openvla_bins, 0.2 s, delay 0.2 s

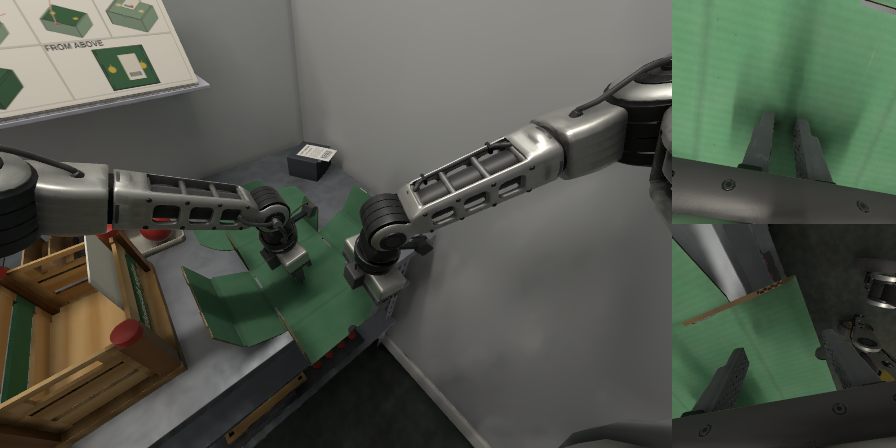R 53 134 497, -7 65 76, 48 68 -55, 75. L -91 110 579, 11 65 76, 62 55 -56, 20. Base. Head -11 45. Camera 501, 0 -71 -70

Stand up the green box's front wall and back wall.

127 130 129 129 125 125 173 128 128 128 128 128 128 47 128 128 128 128 128
